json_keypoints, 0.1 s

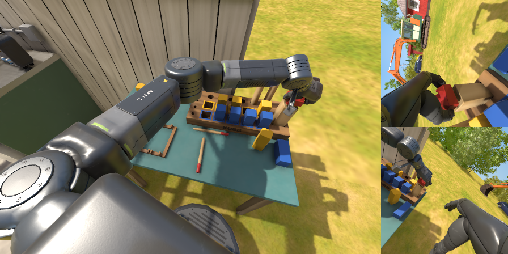R 419 -332 332, 17 5 -98, 95 25 17, 96, tips 15 -12 123, 23 106 124, 6 106 125, -10 40 67, -21 39 60. L 663 -94 200, 56 17 -81, -28 96 1, 49, tips 14 -13 124, 24 -77 125, 6 -77 125, -10 -43 56, -22 -42 51. Base. Head 31 50. Camera 90 36 603, 50 33 -80, 51 -86 -4
{"right": {"points": [398.5, -338.3, 450.3, 363.4, -346.9, 322.0, 473.9, -318.1, 342.3], "thumb": [15.1, -12.3, 123.0], "index": [23.2, 105.6, 124.3], "middle": [6.1, 106.3, 125.3], "ring": [-9.9, 39.6, 66.6], "little": [-21.4, 38.8, 59.9]}, "left": {"points": [595.6, -113.9, 296.6, 653.6, -60.4, 199.8, 672.8, -127.1, 199.3], "thumb": [14.1, -12.8, 124.4], "index": [24.0, -77.1, 125.4], "middle": [6.1, -77.3, 125.5], "ring": [-9.7, -42.6, 55.8], "little": [-22.1, -42.1, 50.5]}, "base": [0.0, 0.0, 0.000], "head": [0.534, 0.876]}

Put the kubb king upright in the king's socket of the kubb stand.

{"right": {"points": [398.6, -338.4, 450.2, 363.6, -347.0, 321.9, 474.1, -318.1, 342.3], "thumb": [14.9, -12.0, 123.1], "index": [22.6, 105.6, 124.2], "middle": [5.4, 106.3, 125.3], "ring": [-10.3, 39.9, 66.6], "little": [-21.2, 38.8, 59.8]}, "left": {"points": [594.0, -114.5, 304.6, 653.9, -67.1, 207.8, 669.6, -121.9, 207.5], "thumb": [14.6, -12.3, 124.4], "index": [23.9, -77.6, 125.9], "ring": [-9.8, -42.8, 55.7], "little": [-21.7, -41.7, 50.8]}, "base": [0.1, 0.0, 0.000]}
